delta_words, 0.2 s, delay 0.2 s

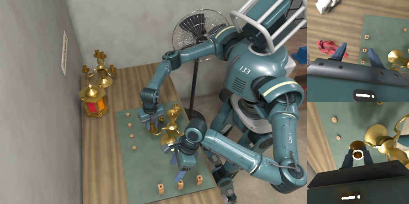R -35 905 722, 2 100 1, 91 -2 42, 27. L 56 807 435, -29 95 -15, -12 11 99, 66. Base. Camera 1081, -2 72 70, 100 3 0

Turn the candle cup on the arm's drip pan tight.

R down 1 open 13 L right 0 B500500500
